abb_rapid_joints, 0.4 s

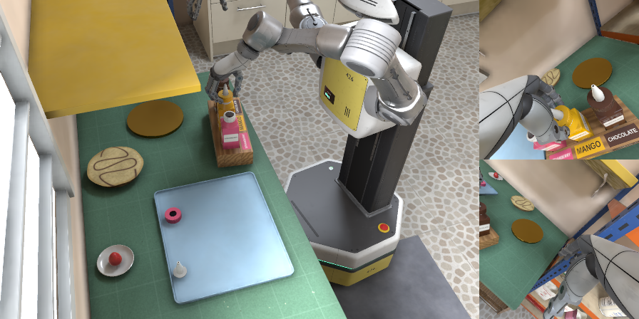R joints 83 119 -48 112 -70 81 -158, 407 -418 1064, 0 0 -100, 100 0 0, 104, tips 9 -10 133, 25 112 135, 7 113 135, -11 113 131. L joints 137 46 -99 124 91 -62 97, 518 -54 996, -1 1 -100, -98 18 1, 40, tips 14 -23 134, 25 -79 135, 6 -79 136, -11 -73 131. Torso joints 481. Base. Camera 959 938 1815, -31 -63 -71, -90 44 0
T_ROB_R: MoveAbsJ [82.5,119.1,-47.9,112.0,-69.8,81.1,-158.2], vmax, fine, tool0;
T_ROB_R: g_MoveTo 103.7;
T_ROB_R: Set_thumb [8.8,-10.0,133.1];
T_ROB_R: Set_index [24.9,112.3,134.9];
T_ROB_R: Set_middle [6.5,112.7,135.3];
T_ROB_R: Set_ring [-11.4,113.1,131.3];
T_ROB_L: MoveAbsJ [136.7,45.7,-99.4,123.8,91.1,-62.0,97.2], vmax, fine, tool0;
T_ROB_L: g_MoveTo 39.5;
T_ROB_L: Set_thumb [14.0,-23.1,134.2];
T_ROB_L: Set_index [25.0,-78.9,135.3];
T_ROB_L: Set_middle [6.3,-78.8,135.7];
T_ROB_L: Set_ring [-11.1,-72.7,131.3];
Set_torso [481.3];
Set_base [0.0,0.0,0.0];

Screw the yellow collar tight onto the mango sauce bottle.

T_ROB_R: MoveAbsJ [82.4,119.3,-48.1,112.1,-69.8,80.9,-158.3], vmax, fine, tool0;
T_ROB_L: MoveAbsJ [122.7,53.8,-88.1,120.2,103.6,-45.7,36.5], vmax, fine, tool0;
T_ROB_L: g_MoveTo 24.3;
T_ROB_L: Set_thumb [13.9,-25.7,133.7];
T_ROB_L: Set_index [24.8,-77.8,134.6];
T_ROB_L: Set_middle [6.4,-77.8,134.8];
T_ROB_L: Set_ring [-11.2,-72.6,131.3];
Set_torso [482.3];
Set_base [-0.2,0.2,0.0];
